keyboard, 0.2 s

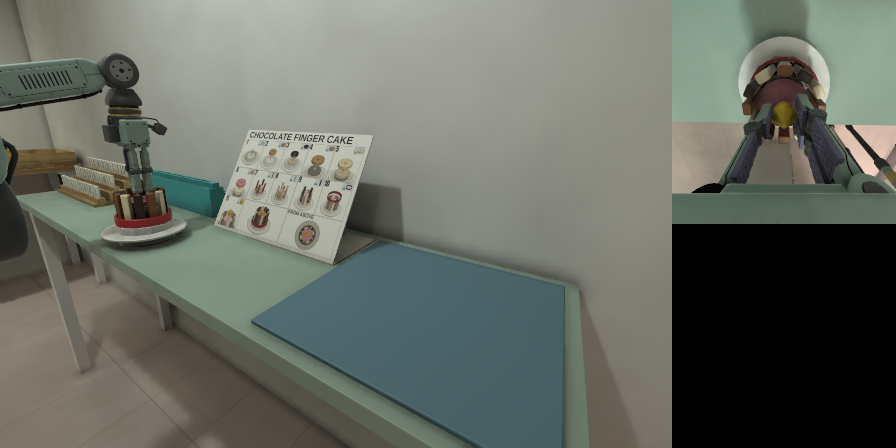R -479 153 747, 0 100 0, 82 0 -57, 28. Base. Camera 295, 1 32 95, 100 -2 0

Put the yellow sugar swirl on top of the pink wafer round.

> f10 x1
